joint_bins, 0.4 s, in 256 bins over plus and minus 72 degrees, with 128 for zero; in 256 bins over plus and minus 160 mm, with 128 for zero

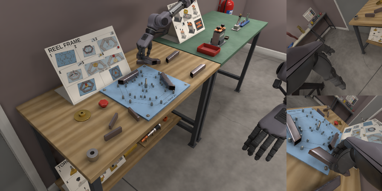R joints -29 50 97 62 -30 -22, 329 -500 939, 0 -1 -100, 95 30 0, 24, tips 15 27 124, 22 66 125, 5 66 125, -12 42 56, -28 39 51. L joints -11 11 119 8 -70 6, 416 313 1035, 0 0 -100, -100 0 0, 96, tips 15 12 123, 26 -105 124, 5 -106 125, -16 -106 122, -40 -102 103. Torso joints 680. Base. Camera 951 479 1546, -42 -67 -62, -85 52 1

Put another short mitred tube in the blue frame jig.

139 120 130 139 107 94 24 128 128 128 128 128 128 128 128 128 128 128 128 128 128 128 128 128 128 128 128 128 255 128 128 128 128 128 128 128 128 128 128 128 128 128 128 128 128 128 128 128
